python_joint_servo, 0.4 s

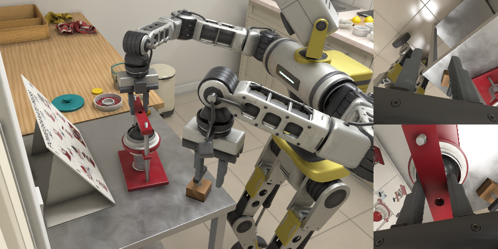R joints 101 26 -91 76 -81 96 -39, 520 -132 222, 0 0 -100, -100 2 0, 30. L joints 114 51 -94 88 105 -105 -97, 465 281 293, 0 0 -100, 69 -72 0, 36. Torso joints 439. Base. Camera 719 794 803, -30 -77 -56, -94 33 4
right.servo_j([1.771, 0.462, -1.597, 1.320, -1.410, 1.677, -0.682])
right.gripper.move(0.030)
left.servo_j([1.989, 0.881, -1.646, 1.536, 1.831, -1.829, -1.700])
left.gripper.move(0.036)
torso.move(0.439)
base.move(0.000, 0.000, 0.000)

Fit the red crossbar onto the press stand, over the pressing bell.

right.gripper.move(0.046)
